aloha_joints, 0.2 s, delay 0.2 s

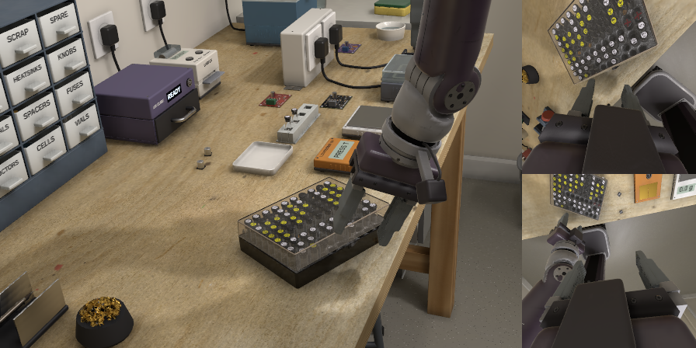R joints 14 8 3 133 0 35 -14, 326 -257 302, 0 0 -100, 0 -100 0, 94. L joints -55 54 18 92 -81 21 66, 380 -128 73, 40 4 -91, -84 -38 -39, 50. Torso joints 857. Camera 166 583 554, 39 -79 -47, -91 -40 -8
[-0.955, 0.941, 0.321, 1.604, -1.419, 0.364, 1.152, 0.54, 0.243, 0.145, 0.051, 2.328, 0.000, 0.618, -0.243, 1.00, 0.857]

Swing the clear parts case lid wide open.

[-0.960, 0.746, 0.893, 1.418, -2.437, 0.730, 1.610, 0.54, 0.244, 0.159, 0.028, 2.340, 0.000, 0.617, -0.243, 1.00, 0.857]
